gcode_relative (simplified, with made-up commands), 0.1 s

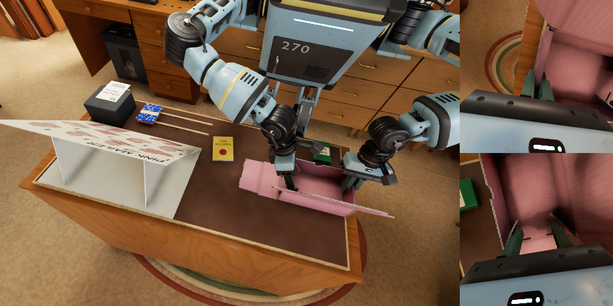R 515 23 56, 9 42 -90, 100 0 10, 55. L 503 201 43, 27 0 -96, 1 -100 1, 9. Base. Camera 894 -115 625, -58 -9 -81, -25 97 7

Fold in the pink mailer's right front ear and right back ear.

T1 G91 G1 X0.1 Y1.1 Z-0.2 A0.0 B0.0 C0.0 S85.1
T2 G91 G1 X0.0 Y0.0 Z0.0 A0.0 B0.0 C0.0 S7.1
